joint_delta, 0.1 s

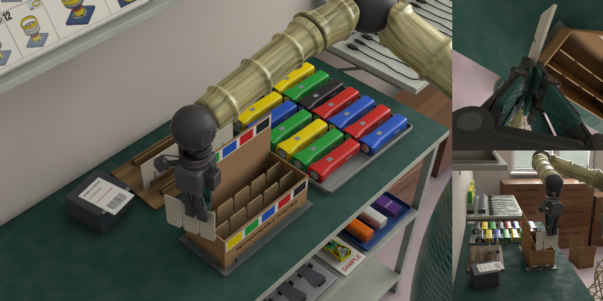R joints 110 -1 82 94 -71 -80 72, 573 304 1022, 0 0 -100, 35 -94 0, 2. Torso joints 604. Base. Camera -190 893 2108, 54 -48 -69, -66 -75 -1

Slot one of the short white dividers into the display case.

R512556486558507514597498 B500500500
